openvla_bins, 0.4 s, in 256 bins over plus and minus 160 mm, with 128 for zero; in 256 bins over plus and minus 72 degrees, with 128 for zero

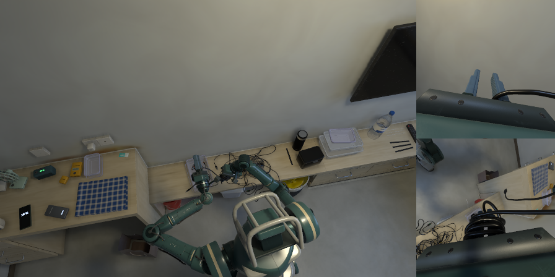R 79 233 1585, -53 54 65, -84 -26 -47, 9. L -59 97 1399, -24 -95 18, 25 12 96, 26. Base. Camera 1998, -7 -50 -86

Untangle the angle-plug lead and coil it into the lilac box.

128 128 128 128 128 128 0 128 128 128 128 128 128 61 128 128 128
